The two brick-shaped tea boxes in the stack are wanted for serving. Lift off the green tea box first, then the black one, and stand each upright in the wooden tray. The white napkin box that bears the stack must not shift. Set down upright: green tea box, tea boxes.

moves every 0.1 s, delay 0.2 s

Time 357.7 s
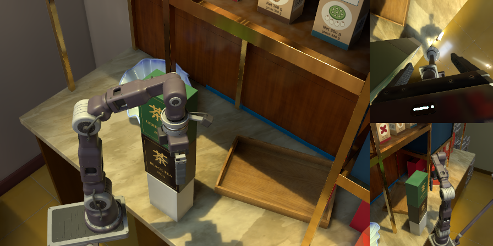C547 R489743436500600500520500402110e433703443

hold
R495499501500502499500
R487498502500504498500
R475496506501507495500
R466494511501511492500
R460492516501514490500
R457491520501515488500
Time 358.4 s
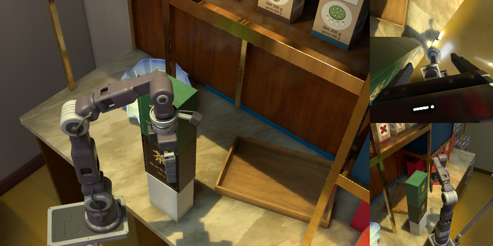C547 R484743437504600500514500401110e426703442

R456491523500514488500
R456490526499513487500
R458489529499512486500
R461489532499511486500
R467489535498511486500
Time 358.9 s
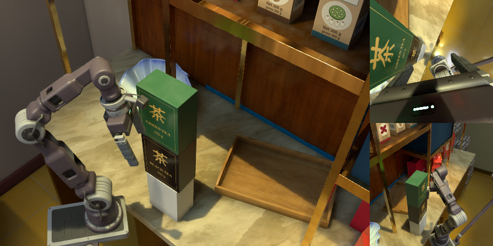C547 R460738449528596495487499401110e396709441

R472487538497510485500
R482486540496509484500e480518536
R493485540496509484500
R505484540495510485500
R514483538495510486500
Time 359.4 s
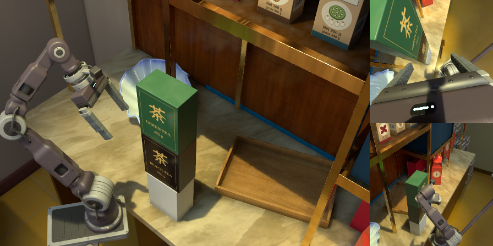C547 R447731467551584483469499405110e378720453

R521483536495510487500
R526483533494511487500
R527484527495510489500
R525486523495509491500
R520489516496507493500e523501523
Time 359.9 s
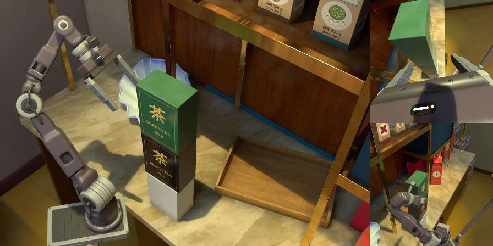C547 R455723485564567463451499413110e383725477

R515493512497505494500e517499513
R509495507499503496500
hold
hold
hold
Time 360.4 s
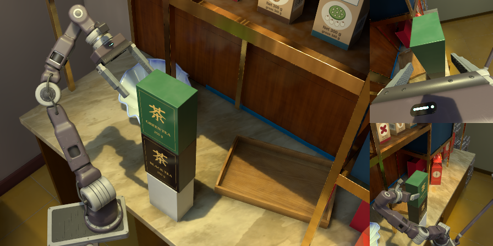C547 R463719492566558452441500419110e394726489

R506500495e501495493
R513499489e502490488
R523498482500501501500e505488487
R529498477500502501500e509486485
R532498474e511484483
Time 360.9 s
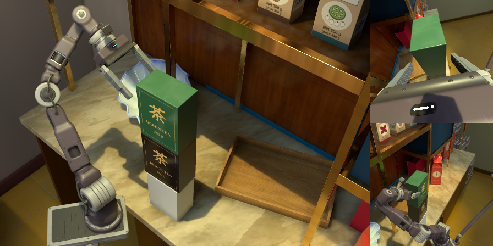C547 R466719489566559453442500419110e394724487

R532498474501502500500e511486484
R528498477e512487486
R523498482500502500500e511488486
R517499487e508491489
R511499491
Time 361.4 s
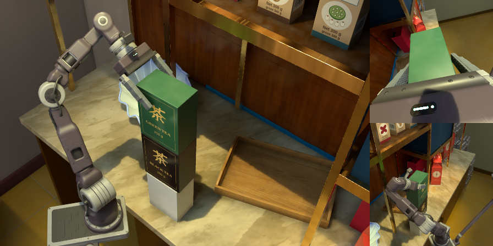C547 R481718477563560451439500421110e400717479

hold
hold
hold
R500500500500500500475
hold
hold
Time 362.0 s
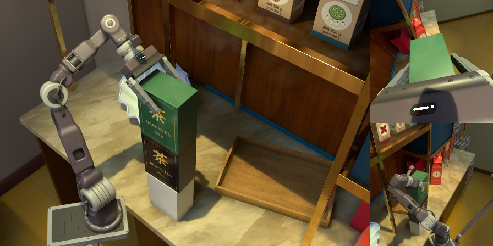C547 R485718474563560450438500421110e403714476

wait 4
R500500500500500500494
hold
hold
R500495500
R501490499e507495494
R508486496500498499500e512490486
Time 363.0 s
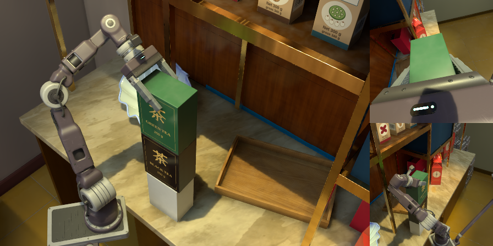C547 R485718474563560450438500421090e403714476

R518485493500494499500
R531483489500490499500
R542483486500486500500e525484468
R551487486500484500500e528484463
R555493489500482500500e528487466
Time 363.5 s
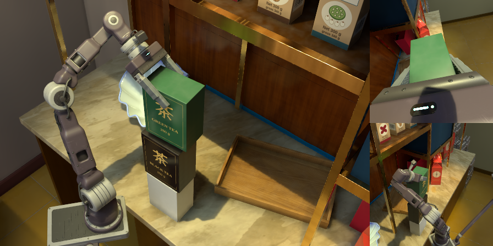C547 R492711471566560455444500417090e409710470

R557501493500481499500e524492472
R556508497500481499500
R554517502500482499500
R550524506500483500500
R546529511500484500500
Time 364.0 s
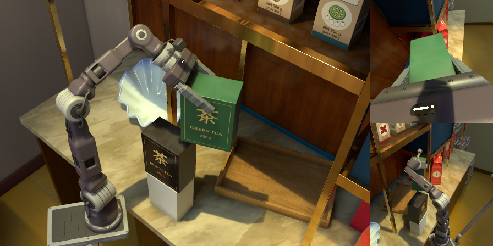C547 R517709466576560476469500405090e423704454

R545533513500485500500
R541536516500486500500
R538538517500486501500
R536540518500486501500
R534540519500487500500
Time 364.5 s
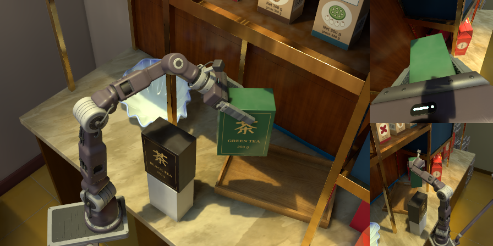C547 R544725471581559499499500400090e437703444

R534541519500488500500e541511483
R534542520500488501500e544515484
R533542519500488501500e544517488
R532543519500488500500e542520492
R533543518501488500500
